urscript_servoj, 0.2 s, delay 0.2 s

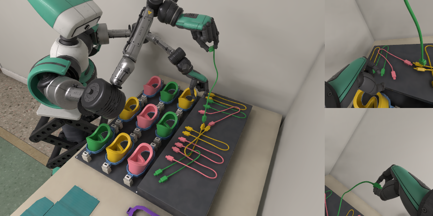R joints 121 42 -68 96 44 -97 59, 616 -220 401, 47 -17 -87, 81 -32 50, 3, tips 16 34 124, 16 60 125, 6 45 63, -10 43 56, -22 42 51. L joints 99 15 -86 80 55 -68 80, 638 -70 67, 2 -27 -96, -100 -9 0, 17, tips 15 -24 125, 15 -69 126, 6 -44 74, -10 -40 66, -21 -39 59. Torso joints 177. Base. Camera 437 -883 740, 2 74 -67, 100 -3 0
servoj([2.1187, 0.7360, -1.1825, 1.6781, 0.7653, -1.7001, 1.0286]) # right
rq_move(246) # right
set_thumb([0.016, 0.034, 0.124]) # right
set_index([0.016, 0.060, 0.125]) # right
set_middle([0.006, 0.045, 0.063]) # right
set_ring([-0.010, 0.043, 0.056]) # right
set_little([-0.022, 0.042, 0.051]) # right
servoj([1.7366, 0.2688, -1.4981, 1.3902, 0.9679, -1.1843, 1.3981]) # left
rq_move(210) # left
set_thumb([0.015, -0.024, 0.125]) # left
set_index([0.015, -0.069, 0.126]) # left
set_middle([0.006, -0.044, 0.074]) # left
set_ring([-0.010, -0.040, 0.066]) # left
set_little([-0.021, -0.039, 0.059]) # left
set_torso([0.177])
set_base([0.000, 0.000, 0.0000])

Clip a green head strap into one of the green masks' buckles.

servoj([2.0712, 0.7728, -1.1870, 1.7433, 0.7495, -1.7017, 1.0679]) # right
rq_move(254) # right
set_thumb([0.017, 0.045, 0.121]) # right
set_index([0.018, 0.049, 0.122]) # right
set_ring([-0.011, 0.042, 0.056]) # right
servoj([1.7171, 0.2499, -1.5062, 1.3723, 0.9452, -1.1692, 1.4094]) # left
set_index([0.015, -0.068, 0.126]) # left
set_ring([-0.010, -0.041, 0.066]) # left
set_little([-0.020, -0.039, 0.059]) # left
set_base([0.000, 0.000, -0.0002])
